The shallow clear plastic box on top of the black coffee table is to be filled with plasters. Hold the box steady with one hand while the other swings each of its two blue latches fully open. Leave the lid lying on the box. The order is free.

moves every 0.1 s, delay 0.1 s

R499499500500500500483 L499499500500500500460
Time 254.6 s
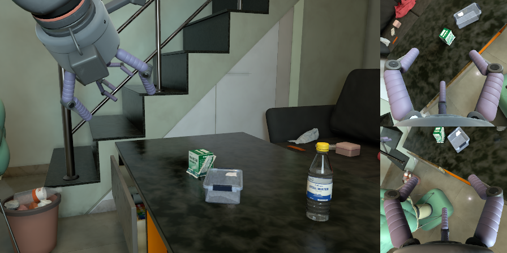C510 R467505371517563576597502477102e399401325 L442513505580559489487499401102e363396502

R497500501500499500500 L500498498500501500460
R494501503499497500468 L501498495501503500460
R489504506498493499500 L504498489502507499500
R483508509497488499460 L506499483504511498460
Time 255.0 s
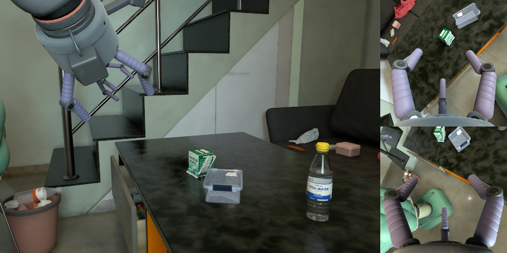C510 R466505371515563576598502479100e399401325 L442513504580559488486499401083e363396502

R476512513496484498460 L508499477505514498460
R471516516495481498474 L509500472506517498460
R468517517494479498500 L510499469507520497464
R468517516494478498500 L509500468507521497500
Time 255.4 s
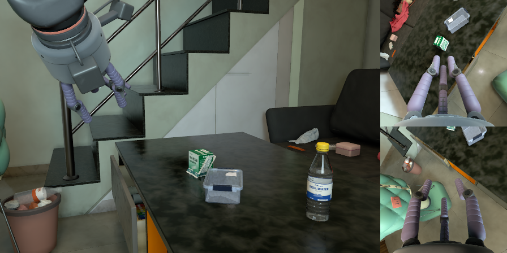C510 R459510376503567574600499497054e400402326 L445513496578558478469506405010e365397503

R469517515494477497500 L509499469507521496500
R470516513495477497500 L508500469507520496500
R471516511495477497500 L507500470508520496500
R472515509496477497500 L506500470508521496500
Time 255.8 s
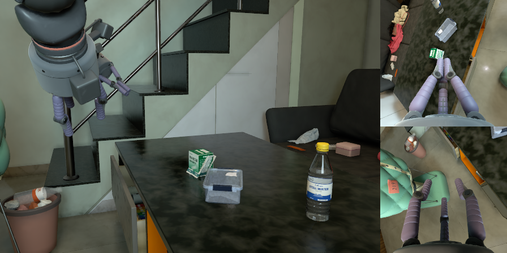C510 R447517382484573567596497527054e404403331 L449514484573557463445516418002e370398503

R473514508496477497500 L505501472508521496500
R474514507496477497500 L505500473507520495500
R476514506496477497500 L504501474507520495500
R478514505497477497500 L503501474507520494500
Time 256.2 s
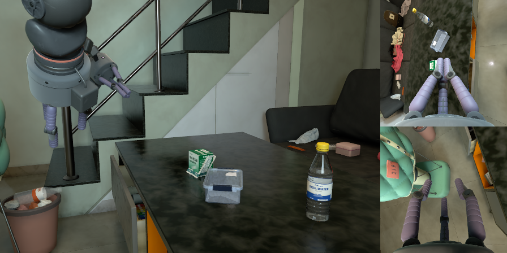C510 R438522384469576557585495552054e407405334 L451514475566558451429527435002e375400503

R480513503497477497500 L502502475508520494500
R482512502497477496500 L502502477508520494500
R483512501497477496500 L502503478508520494500
R484512501498477496500 L502503479508519494500
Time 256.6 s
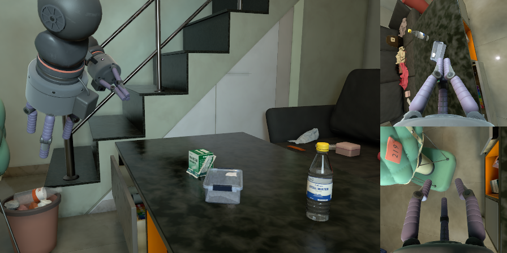C510 R433526385460579546570494571054e410406338 L452516467558558443419536454002e378401503

R485512500498477497500 L502503480508519493500
R487511500498477497500 L501503481508519493500
R489511499498477496500 L501503482508520493500
R493511499498478496500 L501504483508519493500
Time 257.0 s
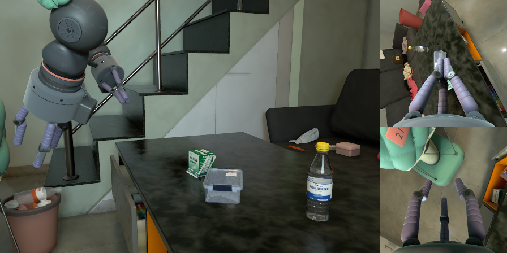C510 R428531386452582532548494588054e413408343 L453517461549560436414546477002e382403502

R494511499499477496500 L501505484508519493500
R495511498499477496500 L501506485508519492500
R497511498499477496500 L501506487508519492500
R498511498499477496500 L502506488508519492500
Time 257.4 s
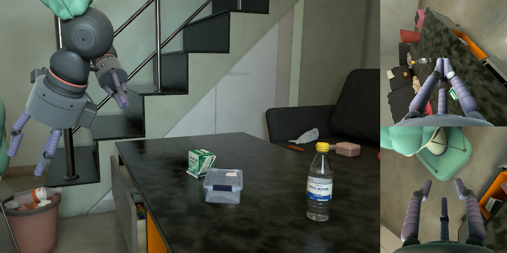C510 R426535385449585517522494597054e416410348 L453519455539562432416554502002e387404501

R500511499499477496500 L502506489508519492500
R503510500499477496500 L503506489508519492500
R505510500499477496500 L503506491508519491500
R507509500499477496500 L503507492508519491500
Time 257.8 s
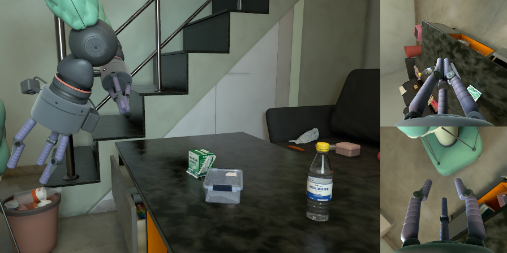C510 R427540385451587501492495599054e419413355 L454522451528566430426561528002e393407500

R508510500499477496500 L503507493508518491500
R509510501499477496500 L504508493508518491500
R511510502499477496500 L505508494508518491500
R512509503500477496500 L506509496508518491500
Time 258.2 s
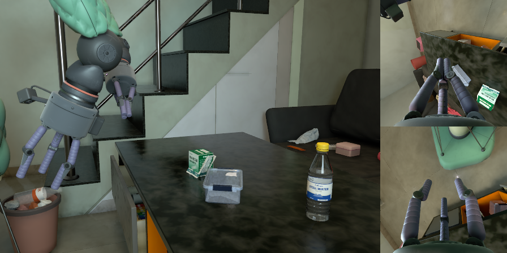C510 R430543385456589488468496595054e421415360 L455525449521569431439565546002e396408498

R514509505500477496500 L506508497509518491500
R516509506499477496500 L507508498509518491500
R517509507499477496500 L508508498509518491500
R518509507499477495500 L509509499508519491500
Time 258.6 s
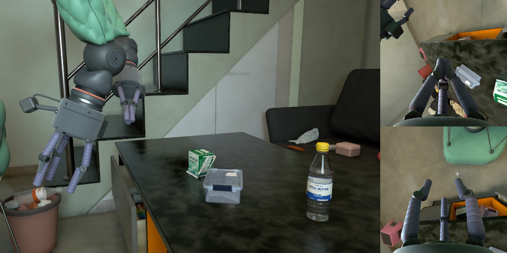C510 R435547387464590477443499582054e423417366 L458528448514574434458565564002e400410497

R520509508499477495500 L510509500508518491500
R520508510499477495500 L510509501508518490500
R522508512499477495500 L511510501509518490500
R523508514499478496500 L512510502509518490500
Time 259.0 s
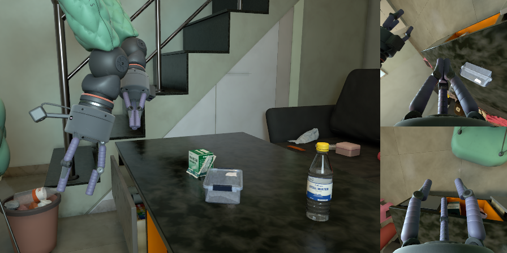C510 R442550390477592467423503564054e424420373 L461532449508578439481562576002e405413495

R525508515499477495500 L513510503509518491500
R525507516499477495500 L515509503509518491500
R526507517498477495500 L516509504509518491500
R526507519498478495500 L517509504509518490500
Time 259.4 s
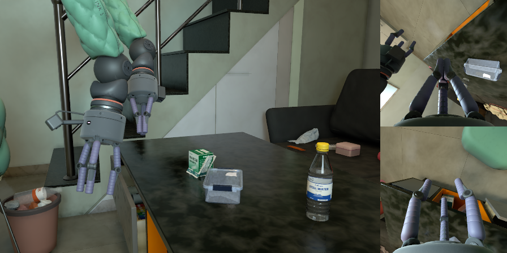C510 R450553395491592462409508541054e425424380 L466536450505584446505554584002e409416492

R527507521498478494500 L517509505509518490500
R527506523498477494500 L519508506509517490500
R528505525498477494500 L520508507509517490500
R528505526498477494500 L521508507509517490500
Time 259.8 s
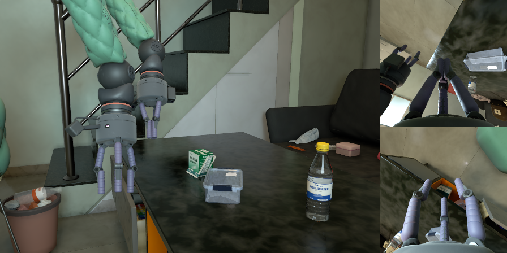C510 R460556402507591459402515515054e425428387 L473540452504588453529544585002e413419490

R529505528498478494500 L522508507510518490500
R528505529497478493500 L524507507510517490500
R528504531497478493500 L525507507510517491500
R528504533497478493500 L526506508510517491500
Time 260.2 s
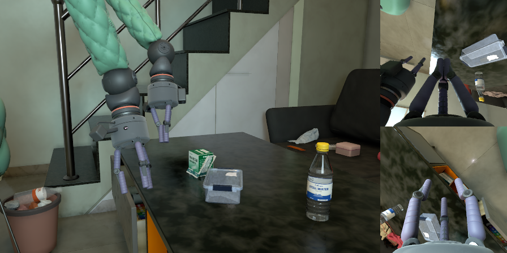C510 R470558412524588460403521489054e425432394 L481543454506592462550530581002e417422487

R528503535497478493500 L527506508511517490500
R528503536497478492500 L528505509511517490500
R528502538496478491500 L529505509511517490500
R527501539496478491500 L530504509511516490500
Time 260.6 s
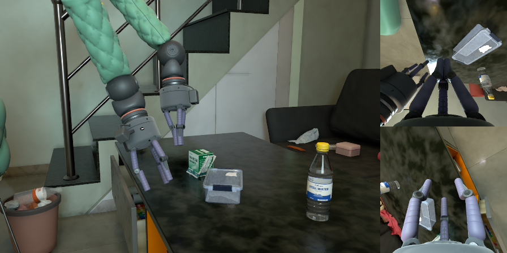C510 R480560424541584465411528463054e424438402 L490546457509596472569514571002e421426484

R526501541496478491500 L532503509512516490500
R526500542496479491500 L532502509512516490500
R525499544495479490500 L534501509512516490500
R524498545495479489500 L535500510512516490500
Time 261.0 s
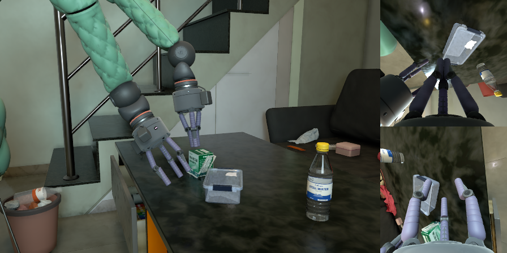C510 R490561438557577473426533441054e423445409 L501547460516597483582497557002e425430481

R522498543496480490500 L534499509512515491500
R520498539496482491500 L531499508511513491500
R515498531497486493500 L525498506509510493500
R511498523498490494500 L518498505507507495500
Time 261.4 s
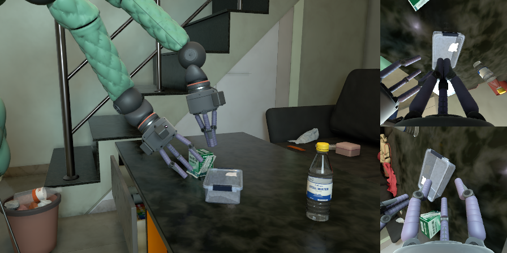C510 R498561454571568484447536423054e420454416 L514548464525597493590480540002e429436477

R506497514499494496500 L510498503504504497500
R503498506 L505498501502502498500
hold
hold
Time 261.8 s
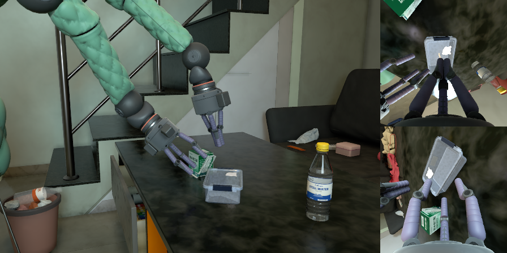C510 R500561457574566487453537420054e420456417 L517548465527596495591476535002e430437477

L499498500
R499498499
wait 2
R499497499 L499497499
R499496499 L498496499
hold
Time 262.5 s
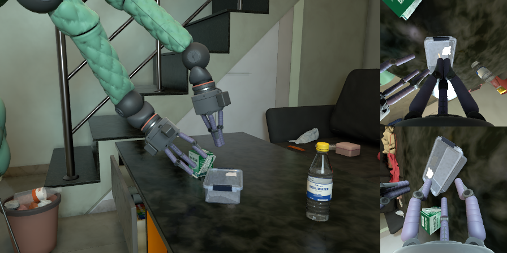C510 R500560457574566487453537420054e420455417 L517548465527596495590476535002e430437477

hold
hold
R500503498 L499498499
R502507497
R505514496 L499498498
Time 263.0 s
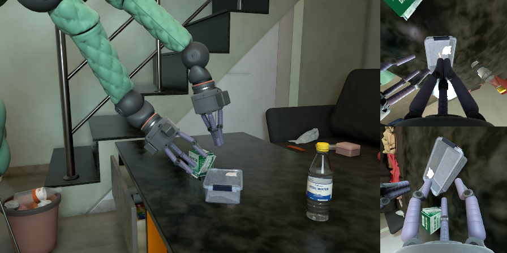C510 R500560457574566487453537420054e420455417 L517547465527596495590476535002e429437477

R509518496 L499500497
R511520496 L500505497
R514516496500500500496 L501512498
R514513496 L503520498
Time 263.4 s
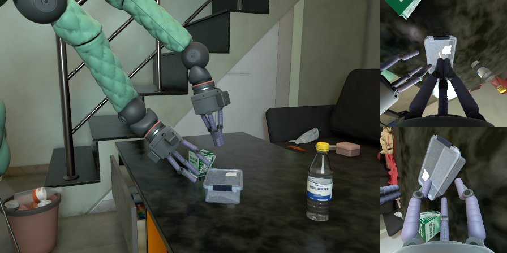C510 R502567456574566487453537420054e421462417 L517548464527596495590476535002e430437476

R512512496500499501492 L505526499
R506514497500499502500 L505528498
R500516497500499503497 L504526499
R495518497500500504500 L502521499
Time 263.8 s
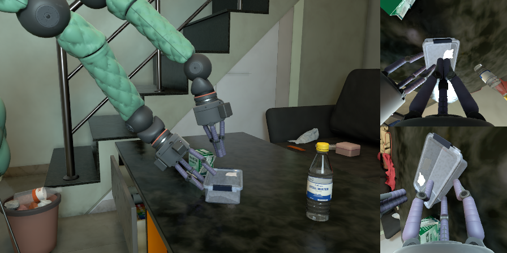C510 R507572455573567487453536420046e422468416 L518556464527596495591477535002e432445475

R490524496500500505500 L501518499
R489527495500500506500 L501517499
R488529495500499507500 L501515499
R488529494 L500511500
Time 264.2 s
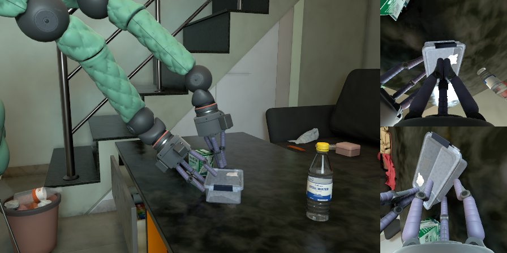C510 R507572455574566487453537420047e422471416 L519564463527596495590476535002e434453474

R488529494499499508505 L500507500
hold
hold
hold
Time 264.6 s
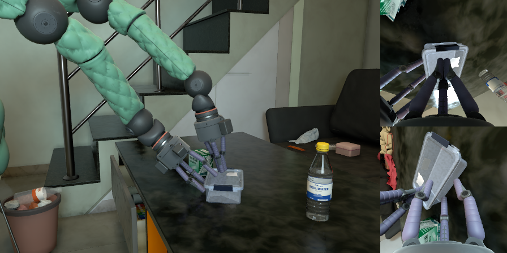C510 R507573455575565486453537420048e422472416 L519566463527596495590476535002e434454474

hold
L500502500
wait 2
R487529494500499510490 L501499500
L501497500
R486530494 L502496503
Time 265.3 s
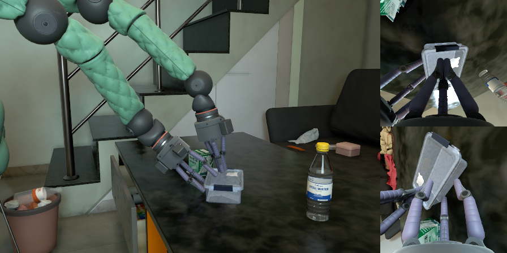C510 R507573455575565486453537420048e422472416 L519566464527596495590476535002e434454474

L502495506
R484532493500499510483 L502496508
L502497508
L501500508
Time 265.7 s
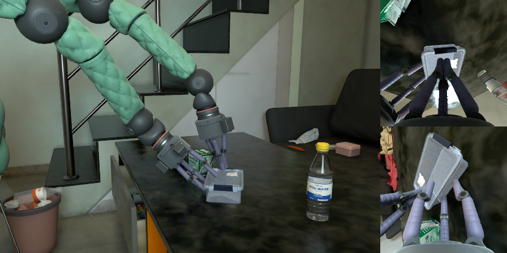C510 R508572455575565487453538420040e422471416 L520565466527596495590476535002e434454475

R484535492 L502501508
R484536491 L502500510
R483536489 L504498513
R483537488 L505496518
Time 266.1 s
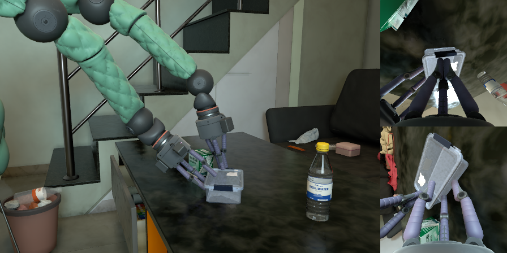C510 R508572455575565487454538420038e422471416 L520565467527596494591477535002e434454476

R483538486 L506495522502500499500
R483538484 L508495524
R483539484 L504498515
R482539483 L504496513
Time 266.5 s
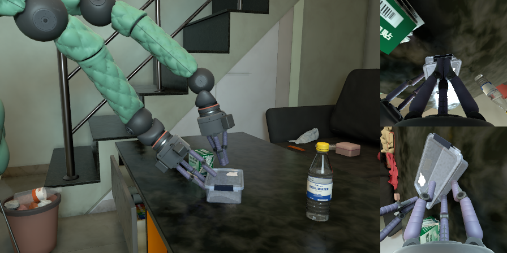C510 R508572455576564488455539419036e422470416 L522565475527596495591476535002e434455479

L504494514
R483538487 L503494509
R483537493 L502493505
R483536495 L503492496501499501500
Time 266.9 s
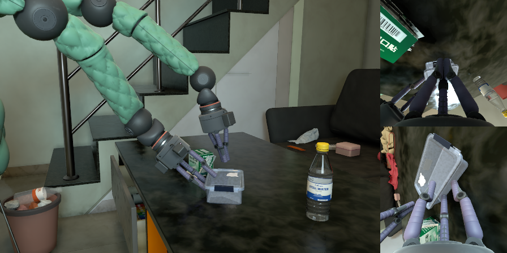C510 R508572454576564488455539419036e422470415 L523563478528596495591476535002e434455481

R484535497 L504491487503499502500
R484535497 L506491472507499503500
L506490460510499504500
R484535496 L502492450512499504500
